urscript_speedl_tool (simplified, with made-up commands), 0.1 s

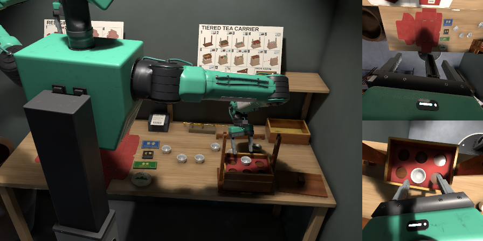R 303 929 1163, 11 89 -43, -97 0 -25, 74. L -455 410 1306, 0 100 0, 98 0 -22, 110. Base. Camera 1868, 1 55 84, 100 -1 0

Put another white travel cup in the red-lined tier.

right: speedl(in_tool([-0.185, 0.177, -0.070, -0.16, 0.07, 0.27]), a=5)
right: rq_move(83)
left: speedl(in_tool([0.004, -0.003, 0.002, 0.00, 0.00, 0.00]), a=5)
left: rq_move(0)
set_base([0.000, 0.000, 0.00])
